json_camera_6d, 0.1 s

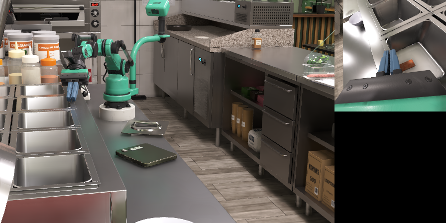R -270 -43 1473, -1 75 -66, -100 2 4, 2. Camera 543, 2 -97 -24
{"arm": {"position": [-0.270, -0.043, 1.473], "rotation": [-0.038, -0.663, -0.748, -0.999, 0.018, 0.035], "gripper": 0.002}}

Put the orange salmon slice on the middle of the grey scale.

{"arm": {"position": [-0.270, -0.043, 1.473], "rotation": [-0.039, -0.663, -0.748, -0.999, 0.017, 0.037], "gripper": 0.042}}
